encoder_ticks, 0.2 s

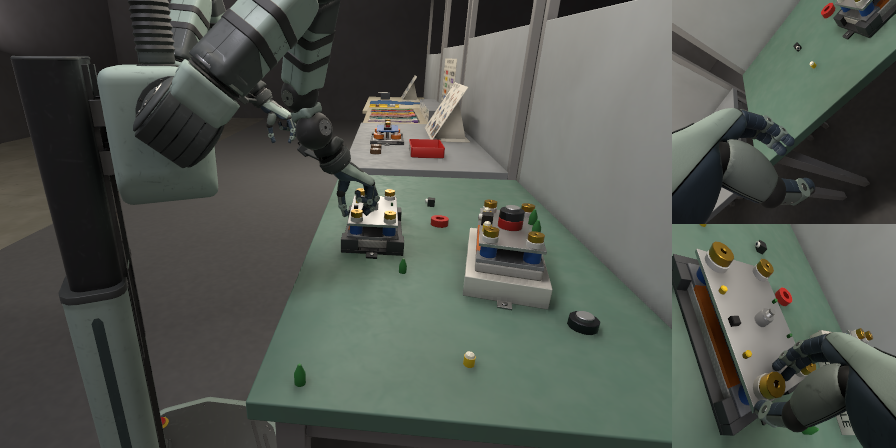R joints 139 4 44 136 48 21 30, 409 -85 941, -1 0 -100, 100 -2 -1, 33, tips 13 16 104, 20 62 105, 5 62 105, -8 34 53. L joints 163 16 -54 127 -43 -14 -58, 374 389 1015, 0 -1 -100, -94 34 -1, 37, tips 12 -15 105, 20 -64 105, 5 -64 105, -8 -34 55. Torso joints 723. Base. Camera 53 -863 1248, 34 86 -37, 93 -37 1
3625,2098,2549,3600,2599,2284,2390,33,13,16,104,20,62,105,5,62,105,-8,34,53,3900,2226,1429,3496,1560,1888,1384,37,12,-15,105,20,-64,105,5,-64,105,-8,-34,55,723,0,0,2048

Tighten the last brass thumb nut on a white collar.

3605,2263,2512,3612,2458,2336,1980,33,13,17,104,20,63,105,5,62,106,-8,34,54,3900,2226,1428,3496,1560,1887,1382,37,12,-14,105,20,-64,105,5,-64,105,-8,-34,54,723,0,0,2048
